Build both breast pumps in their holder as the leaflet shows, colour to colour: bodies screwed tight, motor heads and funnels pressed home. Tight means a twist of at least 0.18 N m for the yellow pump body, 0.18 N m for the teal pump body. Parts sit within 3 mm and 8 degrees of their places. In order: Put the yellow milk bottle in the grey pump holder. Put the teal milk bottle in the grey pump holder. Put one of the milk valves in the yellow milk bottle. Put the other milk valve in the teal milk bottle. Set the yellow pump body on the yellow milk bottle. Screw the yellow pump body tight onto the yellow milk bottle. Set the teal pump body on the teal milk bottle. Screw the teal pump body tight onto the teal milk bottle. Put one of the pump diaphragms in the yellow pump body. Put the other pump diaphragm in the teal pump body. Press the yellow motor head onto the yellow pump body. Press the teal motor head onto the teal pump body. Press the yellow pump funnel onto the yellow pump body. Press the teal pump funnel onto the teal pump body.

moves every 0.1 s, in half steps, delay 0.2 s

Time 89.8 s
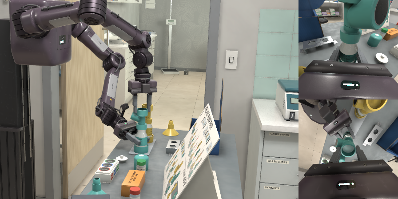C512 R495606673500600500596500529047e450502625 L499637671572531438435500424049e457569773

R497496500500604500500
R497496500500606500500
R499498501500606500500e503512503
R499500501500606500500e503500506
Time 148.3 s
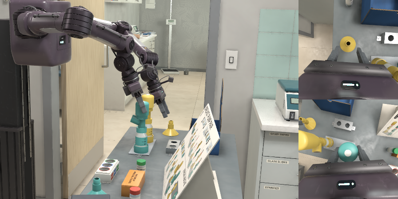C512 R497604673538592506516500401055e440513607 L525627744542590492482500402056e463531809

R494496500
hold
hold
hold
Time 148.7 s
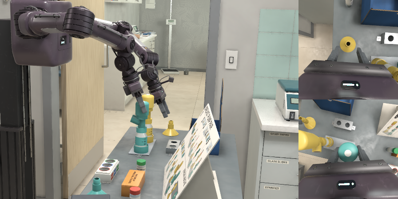C512 R497603673537593506516500401055e440512607 L525627744542590492482500402056e463531809

hold
R497498500500502500531
hold
hold
hold
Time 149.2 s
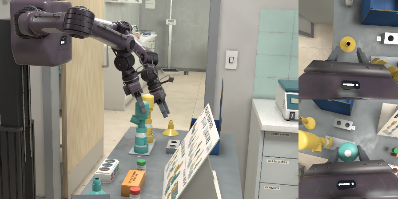C512 R497603673537593506516500401055e440512607 L525627744542590492482500402056e463530809

hold
hold
hold
hold
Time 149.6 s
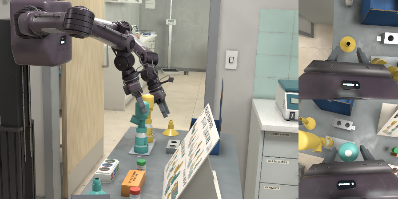C512 R497603673537593506515500401083e440512607 L525627744542590492482500402056e463530809

R493488499 L501508499
R486470497 L509524497
R482450496500500500514e490470493 L514538497
R480434494 L518548496499500501500
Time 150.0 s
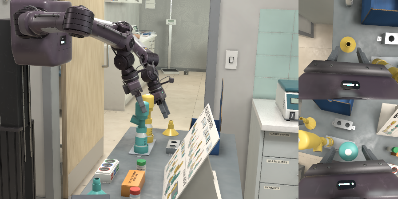C512 R496601673537593506515500401086e440512607 L526628744542590492482500402056e463531809

R486438497 L518546496
R499456499500500500500 L514534497
R506474500500500497500 L509518497
R503490500 L501508499
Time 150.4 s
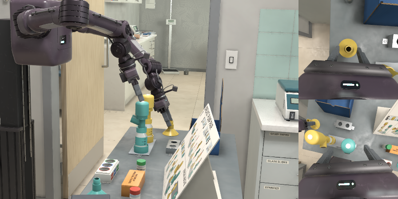C512 R493589673537593506516500401100e437505604 L530638743541591492482499402056e465535804

R499496501500500500500
hold
hold
hold
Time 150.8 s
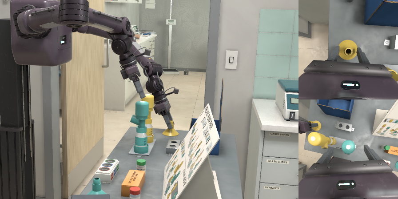C512 R494587673538592506515500401100e437504604 L531640743541591492482499402056e466537802

L497496500500498500465
hold
hold
hold
hold
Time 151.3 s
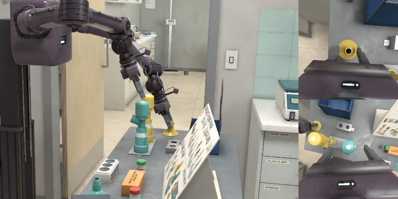C512 R494587673538592506515500401100e437504604 L531640743541591492482499402056e466537802

hold
hold
hold
R499498501501500499500 L497496500
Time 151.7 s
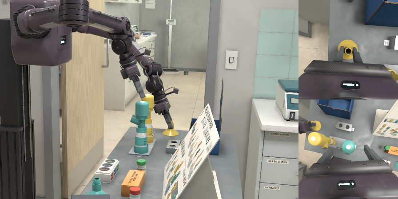C512 R494587673538592506515500401100e437504604 L531640743541591492482499402027e466537802

R503494509503498489500 L497482500
R508488517507496476500 L499462499500502500500
R514482531513492465500 L496438490494504508500
R519474543517488452500 L492422480486504517500
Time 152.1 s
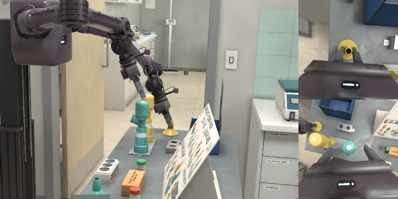C512 R495586674541591507516501401100e436504604 L531639743541591492482499402027e465536803

R521470547519488445500 L489416469477508528500
R519470545520488446500 L486418460471510536500
R517472540517490452500e465560470 L488426462471510536500e514472483
R515474533515492458500e471568478 L488436465474510531500
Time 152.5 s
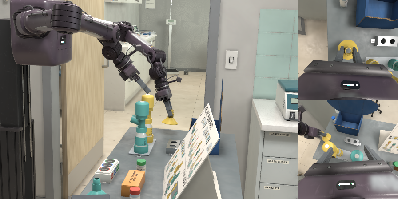C512 R499581683568571521525505403100e431510598 L530623739530594481479487403027e465530806

R512476530515492461500e480570491 L489440469477508528500
R511474531515490461500e491570503 L489440469477508528500
R511472531513490459500e504570516 L488436470476510529500
R511472534515492455500e521564530 L485432467474510531500
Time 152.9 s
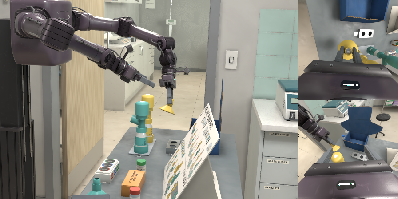C512 R503576691584542533533507406100e424524593 L528608731504592461479462410027e468525803

R514468540518490449500e532564544 L485424462471510536500
R512468541518490446500e535562550 L483416460468512539500e533460414
R508472534516490453500 L486416460469512536500e529448407
R504474530515492461500 L486416463470510535500e521452407
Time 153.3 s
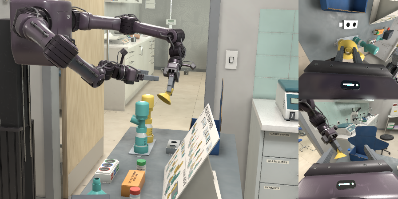C512 R506570698590509542542505409100e428538599 L525593723479580444485441421027e472521794

R500478523510494470500 L486420466473508532500e514468417
R496484516506496480500 L486430472477508528500
R497492508503498489500 L486450480481506521500
L487466487487504515500
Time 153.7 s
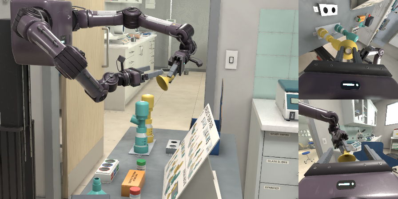C512 R509564705586479547548501412100e433547608 L524575715456557431498422437027e477511777

L490484496
hold
hold
hold
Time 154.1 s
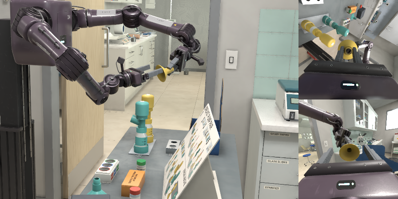C512 R509564706584474547549500413100e433548609 L522568712447544428505417445027e477510772

hold
hold
L492500500
hold
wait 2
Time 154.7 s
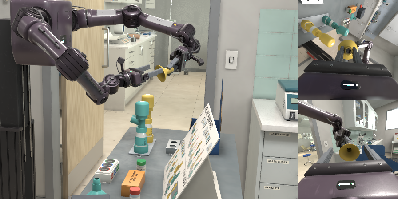C512 R509564706584474547549500413100e433548609 L522568712447544428505417445027e477510772

B496500500
B483500500
B468501499
R483492503 B456501499
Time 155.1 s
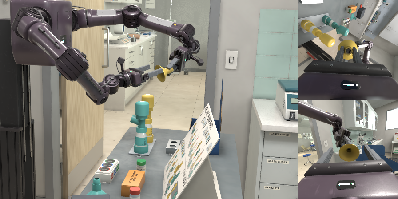C512 R508564706584474547549500413100e433548610 L522568712447544428505417445027e476510772

L477488503499500499500 B452501500
B455501500
B466501500
B483500500
